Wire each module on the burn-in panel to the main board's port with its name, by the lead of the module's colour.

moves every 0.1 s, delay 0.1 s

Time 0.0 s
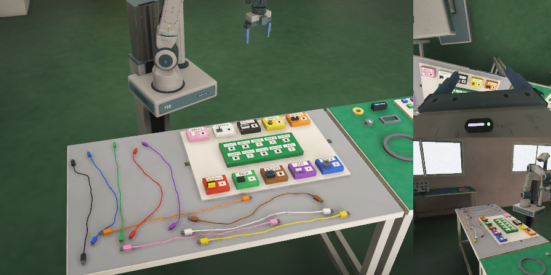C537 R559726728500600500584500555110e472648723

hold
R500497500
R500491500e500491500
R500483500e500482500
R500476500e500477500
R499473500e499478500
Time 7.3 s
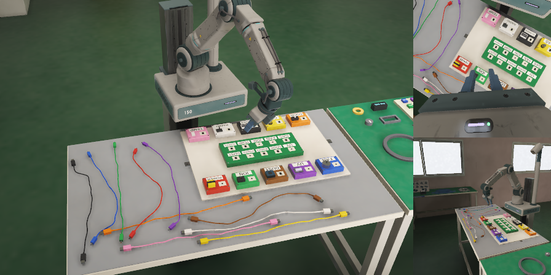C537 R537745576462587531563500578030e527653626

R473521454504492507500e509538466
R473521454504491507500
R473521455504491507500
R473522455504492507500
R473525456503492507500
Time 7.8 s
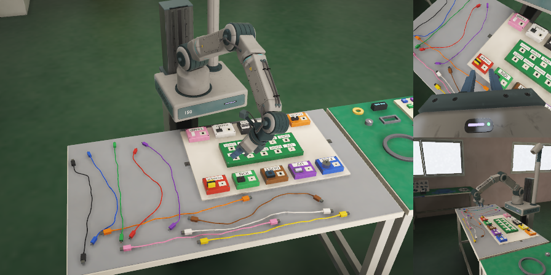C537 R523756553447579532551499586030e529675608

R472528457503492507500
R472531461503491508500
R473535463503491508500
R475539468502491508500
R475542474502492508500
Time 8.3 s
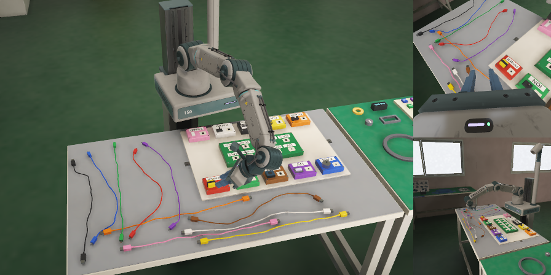C537 R510770534434570528539499592030e526698597

R478544482502493507500
R482543488501494505500
R487534494500496503500
R492523498
R497512500
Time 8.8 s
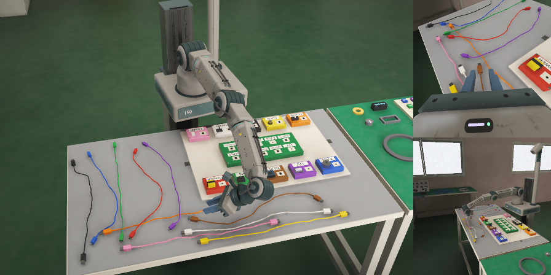C537 R499792525425562523529500596030e521727592

R499504500500500500500
hold
hold
R491505501500499500500
R482511502500498500500
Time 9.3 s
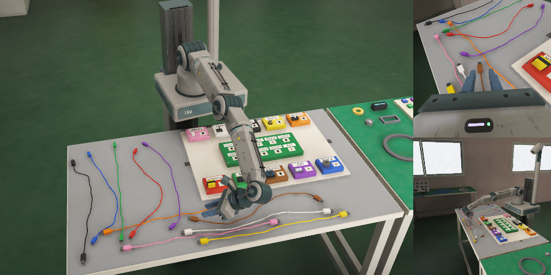C537 R499794525424562522528500596030e520727592

R477518502500497500500
R479523501500497500500
R487522501
R494515500
R499506500
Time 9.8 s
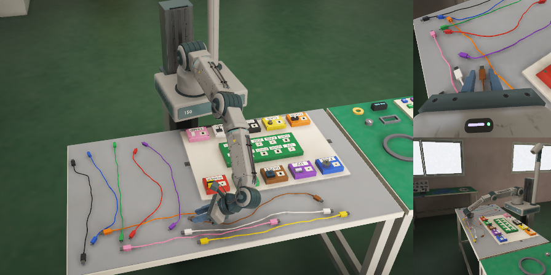C537 R489804526423561520525500597030e519727591

hold
hold
hold
R500500500500500500470
hold
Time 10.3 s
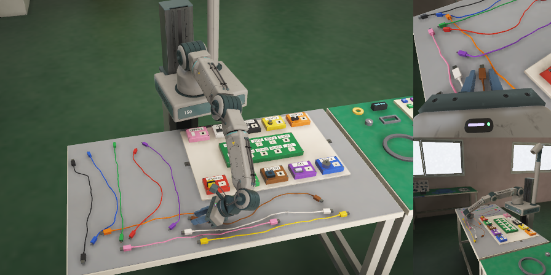C537 R489804526424561520525500597016e519727591

hold
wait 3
R500489501
R501476501500500499500
R502461503499498494500
R503454508498497489500
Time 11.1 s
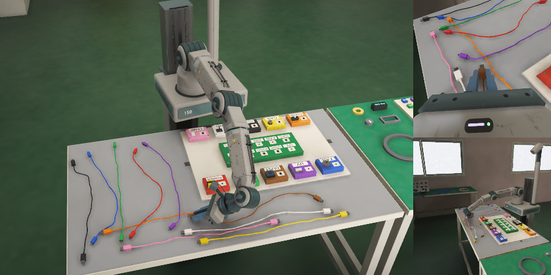C537 R490798526424562519524500597015e520716591

R506453513496496485500
R509458517496495483500
R511463522497494481500
R512467526498494481500
R514472531498494481500
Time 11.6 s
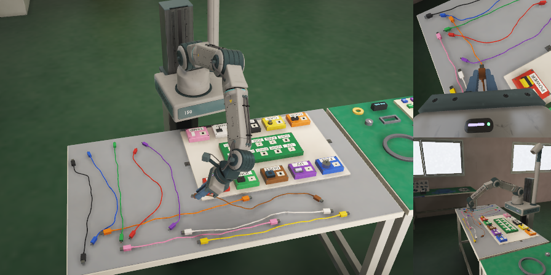C537 R494777534444582509515500599015e517674603

R517478534498494481500
R519483537498495481500
R519488538499495481500
R520493539500494481500
R520496539500494480500
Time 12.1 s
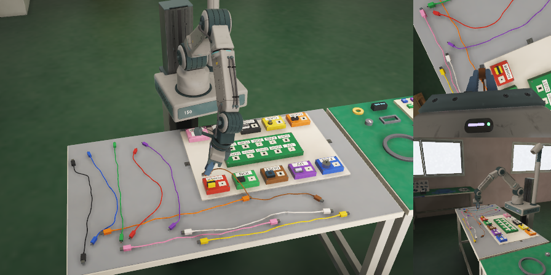C537 R503767552474597501505500600015e505650618

R520498539500494480500
R520500539501494481500
R521502539502494481500
R521503540502494480500
R521505540502494480500
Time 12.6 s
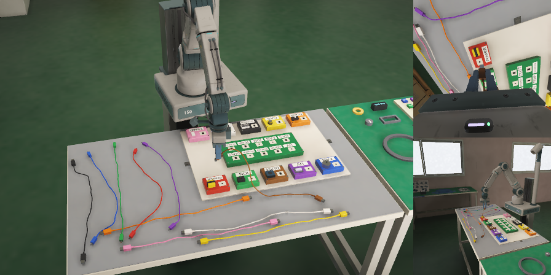C537 R513767571504600500495500600015e493642627

R520507539502494480500
R521510538503494481500
R520514538503494481500
R519519536504494480500
R517524532504495480500
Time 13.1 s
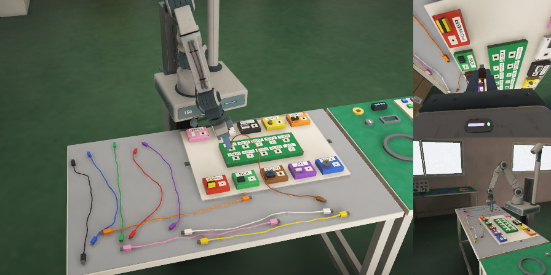C537 R524772593540592506484500599015e470644625

R514530525504495482500
R512534519503496485500
R507530512502497491500
R503523506
R501513502
